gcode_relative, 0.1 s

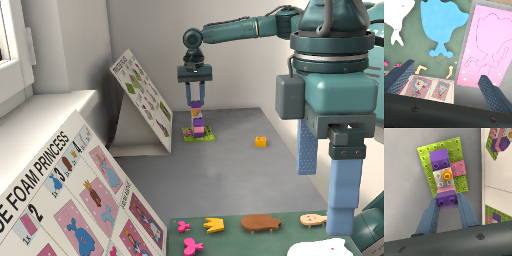R 440 -556 107, 0 0 -100, 99 13 0, 31. L 287 384 269, 0 0 -100, 0 100 0, 110. Base. Camera 396 748 461, 4 -95 -32, -100 -3 -4

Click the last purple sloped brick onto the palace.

T1 G91 G1 X0.0 Y0.0 Z0.0 A0.0 B0.0 C0.0 S51.6
